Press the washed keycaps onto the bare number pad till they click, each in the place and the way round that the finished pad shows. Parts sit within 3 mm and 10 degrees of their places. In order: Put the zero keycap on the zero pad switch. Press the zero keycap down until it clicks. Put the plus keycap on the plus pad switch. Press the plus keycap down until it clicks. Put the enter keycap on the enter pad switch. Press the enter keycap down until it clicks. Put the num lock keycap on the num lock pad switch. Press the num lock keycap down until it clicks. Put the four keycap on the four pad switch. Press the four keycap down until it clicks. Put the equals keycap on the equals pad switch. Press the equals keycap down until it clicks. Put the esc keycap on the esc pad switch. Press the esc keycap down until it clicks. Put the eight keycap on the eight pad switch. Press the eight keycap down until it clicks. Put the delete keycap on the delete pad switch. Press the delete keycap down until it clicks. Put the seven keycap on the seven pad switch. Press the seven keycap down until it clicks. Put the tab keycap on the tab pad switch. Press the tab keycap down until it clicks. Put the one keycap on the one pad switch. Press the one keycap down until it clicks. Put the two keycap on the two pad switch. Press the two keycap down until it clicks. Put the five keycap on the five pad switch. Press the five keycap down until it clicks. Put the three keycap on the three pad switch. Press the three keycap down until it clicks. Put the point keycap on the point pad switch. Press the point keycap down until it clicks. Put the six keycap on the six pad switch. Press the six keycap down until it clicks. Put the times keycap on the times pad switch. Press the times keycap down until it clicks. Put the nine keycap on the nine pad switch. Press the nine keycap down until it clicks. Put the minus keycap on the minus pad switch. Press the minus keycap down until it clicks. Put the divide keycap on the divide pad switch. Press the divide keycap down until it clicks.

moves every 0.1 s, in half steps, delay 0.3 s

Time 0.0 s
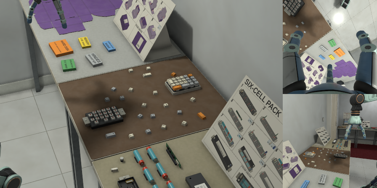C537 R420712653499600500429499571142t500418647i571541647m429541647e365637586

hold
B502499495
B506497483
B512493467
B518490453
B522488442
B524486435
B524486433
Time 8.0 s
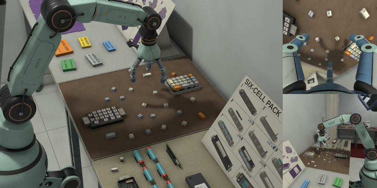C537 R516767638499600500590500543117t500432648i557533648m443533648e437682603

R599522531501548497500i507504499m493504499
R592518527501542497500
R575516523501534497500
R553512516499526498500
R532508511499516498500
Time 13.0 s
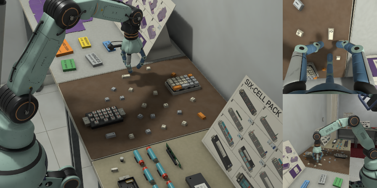C537 R495782673501600500528500596038t500473647i523514647m477514647e439687617

R500500500498500501500
hold
hold
R500512500
R500524500500498500500
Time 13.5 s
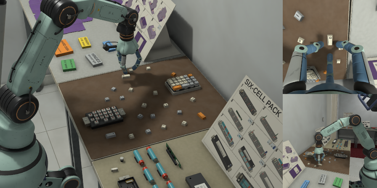C537 R492783672500600500531500595038t500473647i523514647m477514647e436685616

R500532500
R500534500
R500528500
R501520502t500501500
R500512500t500504499i496497499m505497499
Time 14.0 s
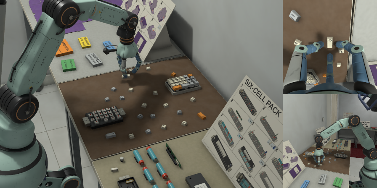C537 R492789672500600500530500595038t500473647i523514647m477514647e438686617

Rt500505500i496498500m504497500
Rt500505500
Rt500504500i497498500m503498500
Rt500505500i496498500m504498500
Rt500505500m504498500
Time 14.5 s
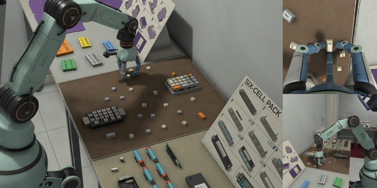C537 R492792673500600500530500595031t500477646i521512646m480512646e439687618

Rt500504500i497498500m504498500
Rt500505500i497498500m504498500
Rt500505500i497498500m504498500
Rt500505500i497498500m504498500
R501504502t500501500i499499500m500499500
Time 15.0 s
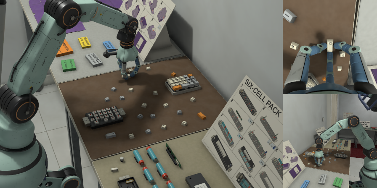C537 R492792672500600500530500595021t500483647i517510646m485509646e439687618

Rt500503498i496498498m504497498
Rt500504497i495497497m505497496
Rt500505498i494497498m506497497
Ri495497498
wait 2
R500490500
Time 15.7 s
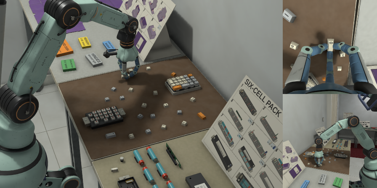C537 R492792672500600499530500595015t500486646i515509646m487507646e439687618

R499476498
R492462486500508500500i496497498m504497498
R483454468500518500500t500503499i497497499m503498499
R472456444502530499500
R465466424500542500500
R456480406500552500500
